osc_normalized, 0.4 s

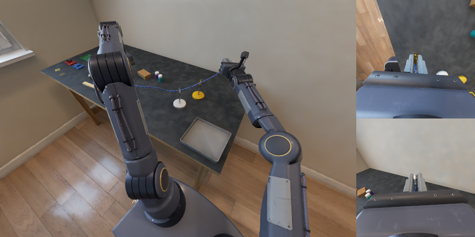R 745 298 232, 73 68 -6, 67 -73 -9, 11. L 328 650 179, -1 2 -100, 99 -11 -1, 11. Camera 32 51 588, 49 41 -77, 64 -77 0

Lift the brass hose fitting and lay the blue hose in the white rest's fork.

[0.014, -0.036, -0.320, -0.104, 0.154, -0.069, 0.98, -0.090, -0.086, -0.287, 0.024, -0.004, 0.033, 1.00]
